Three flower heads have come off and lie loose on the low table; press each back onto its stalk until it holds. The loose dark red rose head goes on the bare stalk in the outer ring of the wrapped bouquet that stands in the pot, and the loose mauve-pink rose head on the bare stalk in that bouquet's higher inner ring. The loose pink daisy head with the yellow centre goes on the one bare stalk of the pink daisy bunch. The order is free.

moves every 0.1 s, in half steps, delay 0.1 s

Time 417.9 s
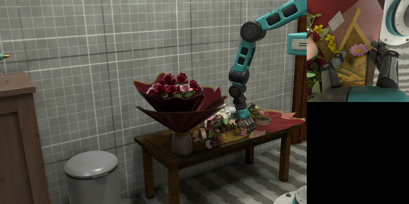C515 R613640622520598502549491413055t500464622i519535623m500535624r481534623

R502510494
R501510496
R501508498
R500506500
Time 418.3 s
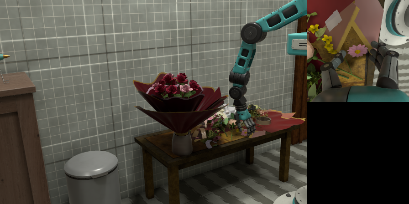C515 R613642621520598502549491413055t500464622i519535623m500535624r481534623

hold
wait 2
Rt500503500i500497500m500497500r500497500
Rt500505500i500495500m500495500r500495500
hold
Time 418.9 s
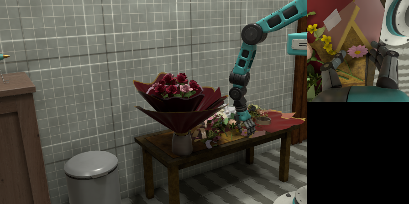C515 R613643621520598502549491413054t500465622i519534623m500534624r481534623

Rt500505500i500495500m500495500r500495500
Rt500502500i500499500m500499500r500499500
Rt500505499i500498499m500497499r500498499
Rt500508498i500497499m500495499r500497499
hold
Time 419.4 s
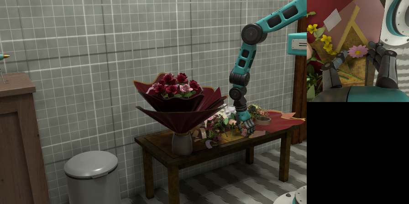C515 R613643621520598502549491413048t500468622i519530623m500531624r481529623

Rt500508499i500496500m500493499r500496500
Rt500507499m500491499
Ri500497500r500497500
Rt500506499i500497500m500490499
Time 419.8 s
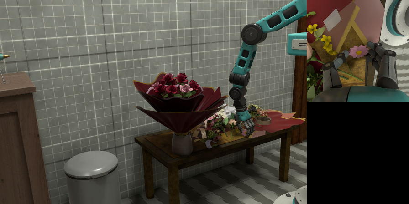C515 R613643621520598502549491413044t500472621i519526623m500531623r481525623

Rt500505499i500498500m500492499
Rt500504500i500499500m500494499
Rt500503500i500501500r500501500
Rt500502500m500495499
Rt500501500r500502500
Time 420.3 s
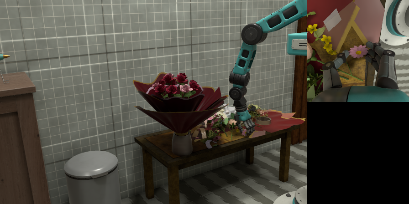C515 R613643621520598502549491413043t500472622i519525623m500530623r481524623

Ri500501500m500496500
Rt500501500i500501500
Rt500501500m500497500
hold
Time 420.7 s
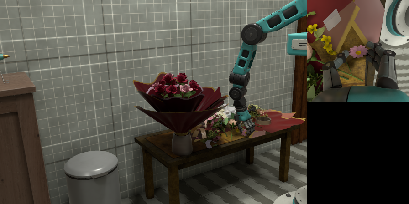C515 R613643621520598502549491413043t500472622i519526623m500529624r481526623

hold
Rm500496499
hold
R500498500
R500494500
R500490500500502500500m500497500
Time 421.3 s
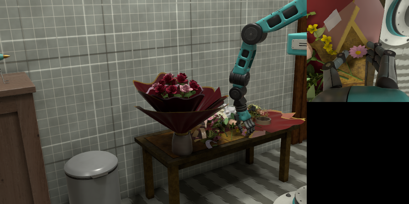C515 R613642621520598502549491413042t500471622i519526623m500529623r481526623

R498486501500506500500
R498478501501514502500
R499472502504526507500
R496468505507544512500
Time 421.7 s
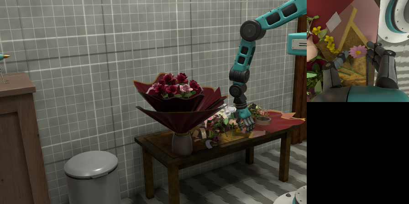C515 R613638621519598501542493409042t500471622i519526623m500529623r481526623

R494466507508564515500
R493464508509580513500
R491464510507590512500
R488464513504596514500
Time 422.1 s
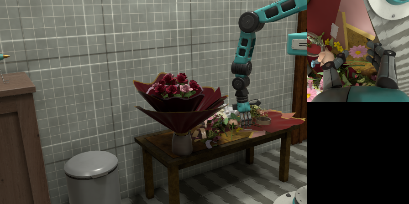C515 R611631622509600501491501400042t500471622i519526623m500528623r481526623

R487466515502598513500
R485468516501600511500
R482470520501600504500
R479470523500600500500
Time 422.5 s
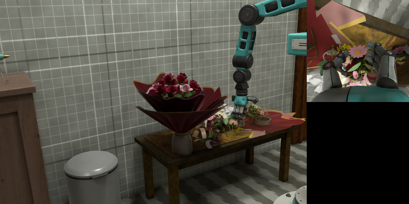C515 R608623626500600500425500434042t500471622i519526623m500528623r481526623

R477472522500600500500
R474476526500600500500
R473478528498600499500
R471480529500600500500m500498500
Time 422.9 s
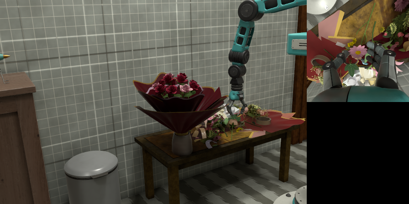C515 R602618631500600500400500505042t500471622i519526623m500528623r481526623

R471484529504596499500
R469486528506594500500i500501500
R471490529506590500500
R471492529506578500500
